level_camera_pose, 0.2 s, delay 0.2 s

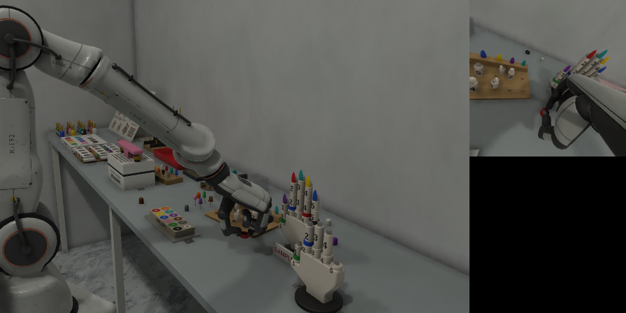R 37 471 957, -1 100 9, 98 0 17, 6, tips 24 46 154, 26 83 157, 9 62 94, -14 59 84, -31 58 76. Base. Camera 508, 0 26 97, 100 -2 0
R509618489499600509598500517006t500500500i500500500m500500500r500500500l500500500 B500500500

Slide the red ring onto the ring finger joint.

R506610477488599506597510524000t500504499i500497499
